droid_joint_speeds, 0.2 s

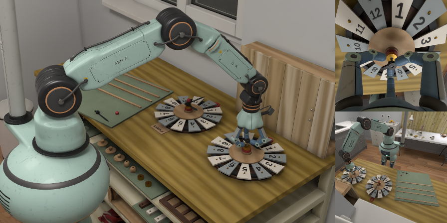R joints 19 58 73 2 45 110, 581 -201 60, 1 -1 -100, -63 -77 0, 23, tips 0 -21 132, 14 9 121, -19 9 132. Torso joints 317. Base. Camera -432 -1060 974, 52 68 -51, 79 -61 0

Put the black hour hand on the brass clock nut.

[0.01, -0.05, 0.00, 0.00, 0.05, -0.01, 0.73, 0.000, 0.000, 0.000, 0.050, 0.028, 0.038, 0.000, 0.000, 0.000, 0.001, 0.000, 0.000, 0.00]
